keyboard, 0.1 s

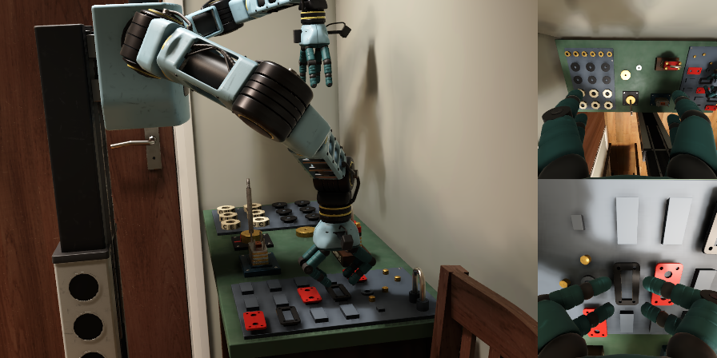R 107 475 1197, 0 100 0, -99 0 -16, 33, tips 19 -24 109, 19 24 110, -19 24 109, -19 -24 109. L 108 112 1635, 0 100 0, 14 0 -99, 112, tips 19 66 131, 19 -66 131, -19 -66 131, -19 66 131. Base. Camera 1305, -1 21 98, 100 5 0

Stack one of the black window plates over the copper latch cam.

R> f3
